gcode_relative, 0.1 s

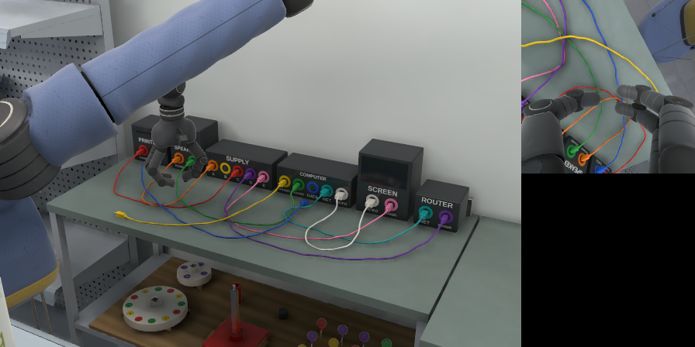R 610 -21 95, 1 1 -100, -88 47 -1, 22, tips 0 -23 159, 15 21 160, -15 22 160. Base. Camera -396 -1181 824, 68 60 -42, 65 -76 -2

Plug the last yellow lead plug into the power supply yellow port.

G91 G1 X-13.5 Y13.5 Z-0.3 A0.0 B0.1 C4.0 S23.0
